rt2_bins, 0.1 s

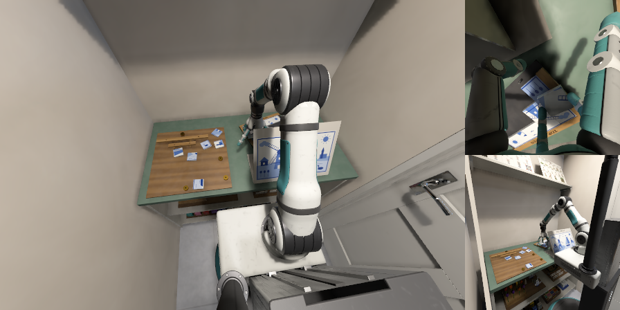R 594 -33 71, -12 -1 -99, 98 18 -12, 95, tips 0 -55 147, 111 -36 131, 34 46 147, -33 44 147, -113 -37 129. Base. Head -8 56. Camera 13 177 778, 55 -8 -83, -13 -99 0

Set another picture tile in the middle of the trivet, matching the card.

0 136 107 128 128 128 133 126 128 128 128 128 128 128 128 128 128 129 128 127 128 128 128 128 128 128 128 128
